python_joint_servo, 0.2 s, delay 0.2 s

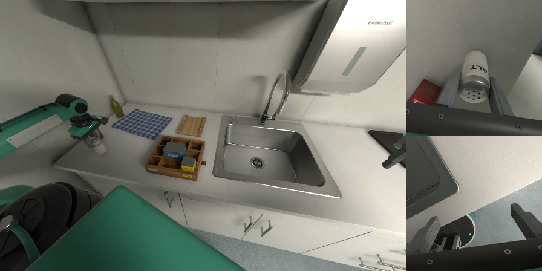R joints 104 58 -95 92 -82 97 -146, 611 -387 217, 0 0 -100, 0 -100 0, 110. L joints 101 115 -100 106 77 -93 -78, 274 730 89, -5 15 -99, -93 -36 -1, 41. Torso joints 671. Base. Camera 126 43 558, 64 36 -68, 49 -87 0
right.servo_j([1.823, 1.006, -1.653, 1.598, -1.431, 1.698, -2.546])
right.gripper.move(0.110)
left.servo_j([1.764, 2.015, -1.739, 1.850, 1.339, -1.620, -1.366])
left.gripper.move(0.041)
torso.move(0.671)
base.move(0.000, 0.000, 0.000)

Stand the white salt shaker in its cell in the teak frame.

right.servo_j([1.823, 1.007, -1.653, 1.599, -1.432, 1.697, -2.546])
left.servo_j([1.806, 1.950, -1.733, 2.045, 1.399, -1.763, -0.788])
left.gripper.move(0.001)
